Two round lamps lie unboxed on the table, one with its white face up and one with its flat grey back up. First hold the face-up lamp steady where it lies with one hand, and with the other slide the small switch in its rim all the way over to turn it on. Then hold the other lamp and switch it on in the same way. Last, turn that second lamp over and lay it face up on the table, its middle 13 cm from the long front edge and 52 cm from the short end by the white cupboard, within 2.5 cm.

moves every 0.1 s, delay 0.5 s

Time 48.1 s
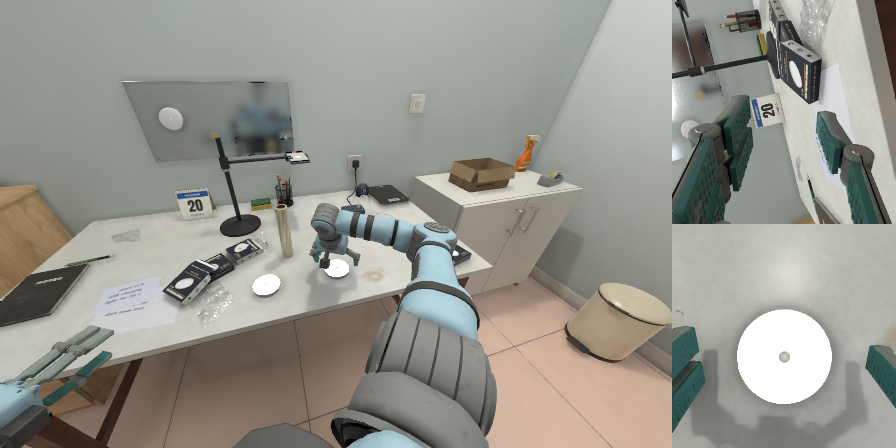C532 R499618388512591539596500472115e547567342 L385604307510524596482596478049e428608220

hold
hold
hold
R500499500
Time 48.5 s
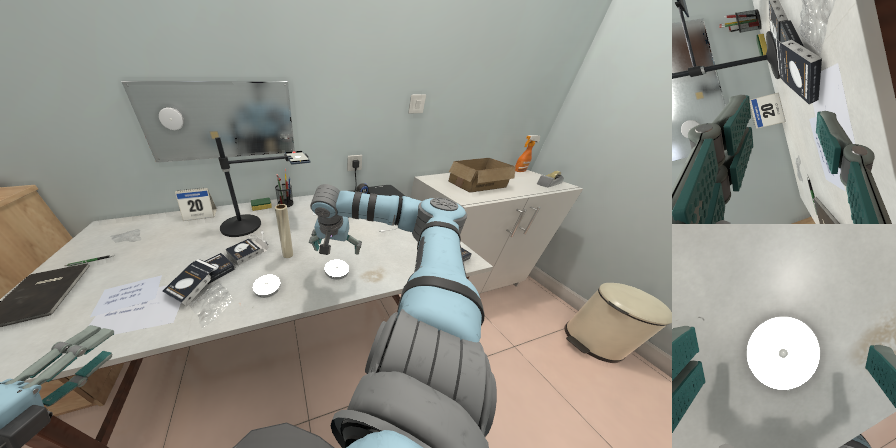C532 R499608388512591540596500472115e548554343 L385604307510524597482596478049e428608220

hold
hold
hold
hold
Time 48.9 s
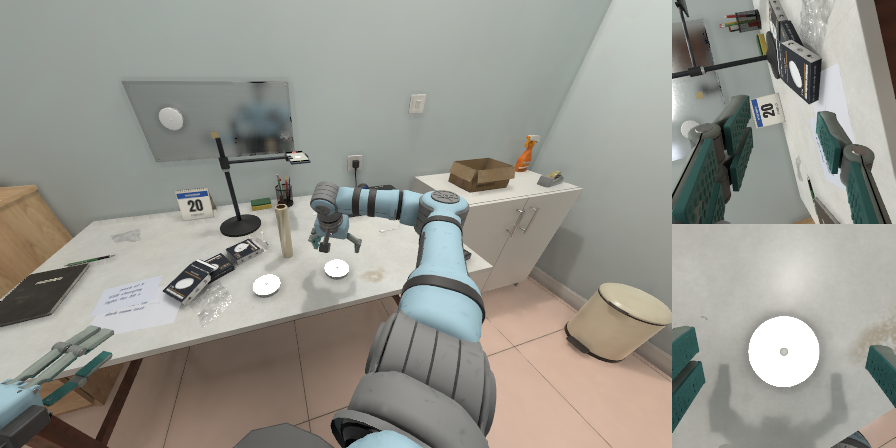C532 R499607388511591540596500472115e548554343 L385604307510524596482596477049e428608220

hold
hold
hold
hold
